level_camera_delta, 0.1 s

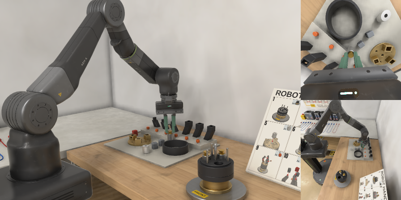R 66 397 1357, 0 100 0, -100 0 -3, 17. Base. Camera 466, -1 19 98, 100 4 0

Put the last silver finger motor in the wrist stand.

R500494500500500500483 B500500500
